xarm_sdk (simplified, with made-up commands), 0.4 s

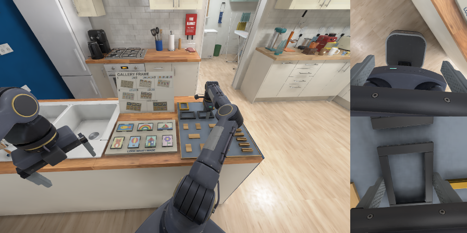R 307 -759 27, 0 0 -100, 67 -74 0, 76. L 378 -6 281, 0 0 -100, 0 -100 0, 110. Base. Head -50 42. Camera 26 -67 645, 48 -57 -67, -77 -64 0
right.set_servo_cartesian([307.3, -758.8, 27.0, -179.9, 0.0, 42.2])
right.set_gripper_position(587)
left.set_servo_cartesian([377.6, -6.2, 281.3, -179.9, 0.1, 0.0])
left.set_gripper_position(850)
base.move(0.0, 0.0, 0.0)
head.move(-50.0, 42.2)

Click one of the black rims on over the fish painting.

right.set_servo_cartesian([336.8, -717.9, 70.0, -180.4, -0.4, 42.2])
right.set_gripper_position(494)
left.set_servo_cartesian([377.6, -6.0, 281.3, -180.0, 0.0, 0.0])
base.move(0.1, 0.0, 0.0)
head.move(-49.9, 42.2)
